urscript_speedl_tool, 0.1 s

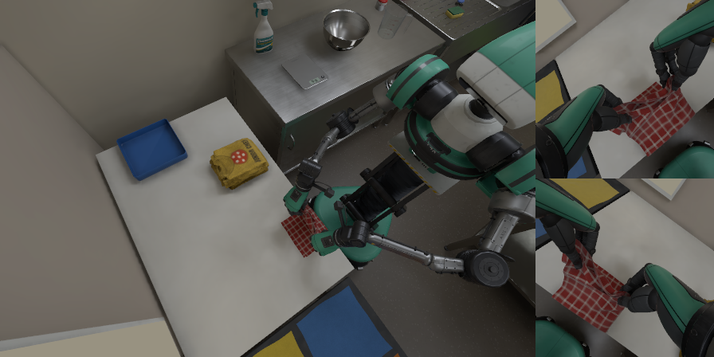R 180 974 327, 32 95 -2, -71 22 -67, 0, tips 14 40 125, 21 53 126, 4 52 127, -13 47 122, -27 49 109. L 241 976 229, 13 94 30, 92 -23 33, 0, tips 16 -45 125, 21 -57 127, 3 -49 126, -13 -47 122, -28 -49 110. Base. Camera 1916, 5 90 43, 100 -5 0

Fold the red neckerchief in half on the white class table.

speedl(in_tool([0.021, -0.049, -0.041, -0.17, -0.01, -0.04]), a=5) # right
rq_move(255) # right
set_thumb([0.000, 0.000, 0.000]) # right
set_index([0.000, 0.000, 0.000]) # right
set_middle([0.000, 0.000, 0.000]) # right
set_ring([0.000, 0.000, 0.000]) # right
set_little([0.000, 0.000, 0.000]) # right
speedl(in_tool([0.026, 0.052, -0.035, 0.24, 0.01, 0.06]), a=5) # left
rq_move(255) # left
set_thumb([0.000, 0.000, 0.000]) # left
set_index([0.000, 0.000, 0.000]) # left
set_middle([0.000, 0.000, 0.000]) # left
set_ring([0.000, 0.000, 0.000]) # left
set_little([0.000, 0.000, 0.000]) # left
set_base([0.000, 0.000, 0.00])
